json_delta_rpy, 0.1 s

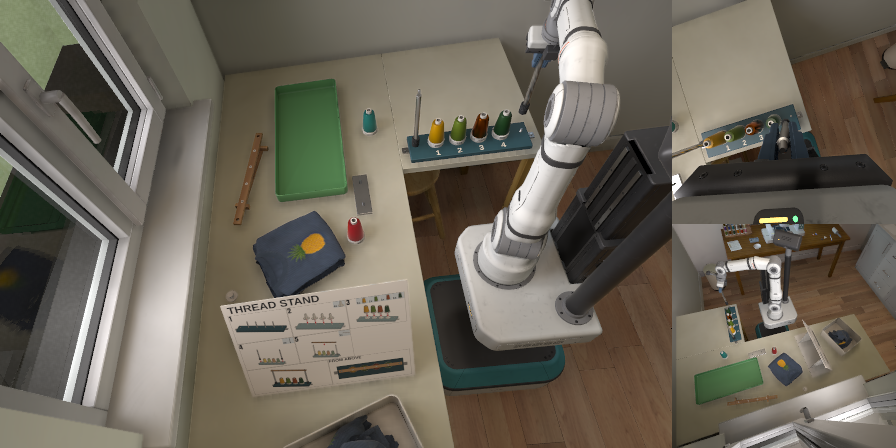R -78 -423 1093, -7 -32 -94, -97 22 0, 14. Base. Camera 439 497 1907, 6 -52 -85, -99 7 -11

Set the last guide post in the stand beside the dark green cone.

{"arm": {"position": {"x": -4.2, "y": -2.2, "z": -16.9}, "rotation": {"roll": 0.0, "pitch": -0.3, "yaw": -1.8}, "grip": 0.08}}
